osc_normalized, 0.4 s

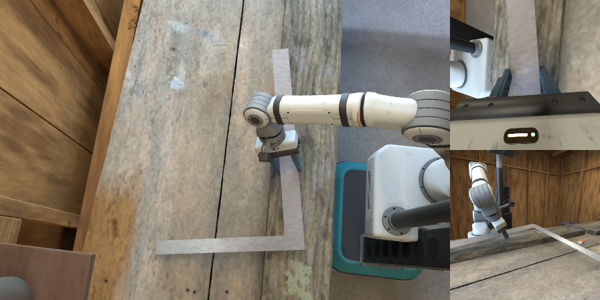R 18 509 87, -46 -46 -76, -15 88 -44, 49. Camera -227 649 1175, 25 4 -97, 11 -99 -1

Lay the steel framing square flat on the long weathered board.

[0.007, -0.381, -0.048, -0.053, -0.011, -0.187, 0.32]
